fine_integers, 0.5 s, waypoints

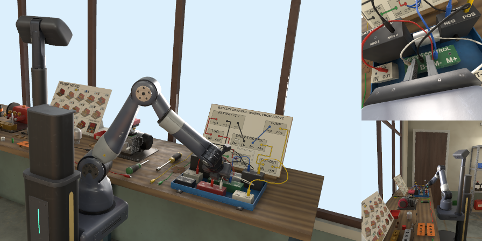R 374 -420 62, 74 0 -67, -1 -100 -1, 24. Base. Camera -975 -823 674, 88 40 -26, 43 -90 7
37382,-42033,6166,-28678,151,-12773,2446,0,0,0

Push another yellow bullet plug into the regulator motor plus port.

32986,-41904,13786,-30689,61,-6643,2719,-3,-15,1
